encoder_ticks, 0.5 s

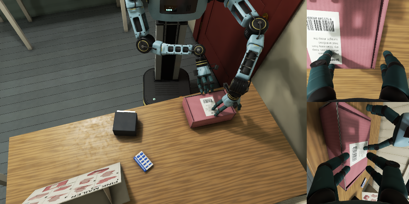R joints 30 -7 -71 86 -21 -75 63, 479 151 123, 79 18 -59, 57 13 81, 38, tips 18 -27 131, 19 27 131, -19 28 131, -19 -27 132. L joints 80 32 -99 60 88 -75 -48, 581 248 94, -1 4 -100, -22 97 4, 112, tips 19 66 131, 19 -66 131, -19 -67 131, -19 66 131. Torso joints 738. Base. Camera 1132 -169 1140, -50 2 -87, 3 100 0
2386,1973,1241,3028,1807,1199,2767,38,18,-27,131,19,27,131,-19,28,131,-19,-27,132,2960,2408,925,2729,3048,1192,1502,112,19,66,131,19,-66,131,-19,-67,131,-19,66,131,738,0,0,2048

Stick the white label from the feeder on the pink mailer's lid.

2400,2121,1337,3240,2114,1098,2522,38,18,-27,131,19,28,131,-19,28,131,-19,-27,132,2987,2409,921,2781,3037,1155,1536,112,19,65,131,19,-64,132,-19,-58,135,-19,66,131,738,0,0,2048
